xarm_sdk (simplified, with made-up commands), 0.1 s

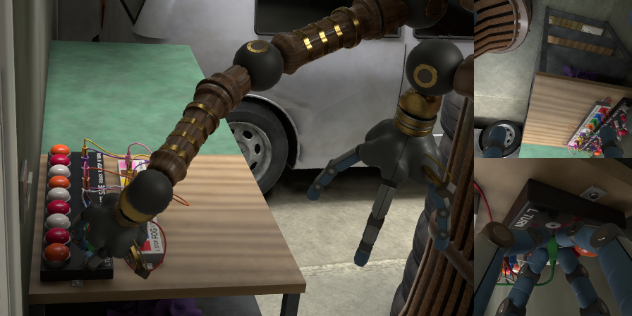R 841 29 63, 33 -57 -75, 88 -11 47, 17, tips 0 -18 179, 18 0 179, 1 19 179, -19 -1 179. L 394 368 322, 5 -20 -98, 53 83 -15, 195, tips 0 110 179, 110 0 179, 0 -110 179, -110 0 179. Base. Camera 892 1336 885, -23 -88 -42, -97 21 10
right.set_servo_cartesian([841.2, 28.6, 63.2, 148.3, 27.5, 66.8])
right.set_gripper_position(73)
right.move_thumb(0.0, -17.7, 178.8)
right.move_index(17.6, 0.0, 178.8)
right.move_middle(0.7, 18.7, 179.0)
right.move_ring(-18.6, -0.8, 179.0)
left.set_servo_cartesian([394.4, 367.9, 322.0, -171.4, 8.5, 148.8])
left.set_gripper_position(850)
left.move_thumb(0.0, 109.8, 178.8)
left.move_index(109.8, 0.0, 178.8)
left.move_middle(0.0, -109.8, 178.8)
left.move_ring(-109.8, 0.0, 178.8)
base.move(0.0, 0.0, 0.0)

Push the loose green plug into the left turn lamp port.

right.set_servo_cartesian([842.3, 25.4, 59.7, 148.4, 27.5, 66.8])
right.set_gripper_position(9)
right.move_index(17.8, -0.3, 178.4)
right.move_middle(-9.3, 4.7, 171.3)
right.move_ring(-4.7, 10.2, 171.2)
left.set_servo_cartesian([394.5, 367.8, 322.0, -171.5, 8.4, 148.8])
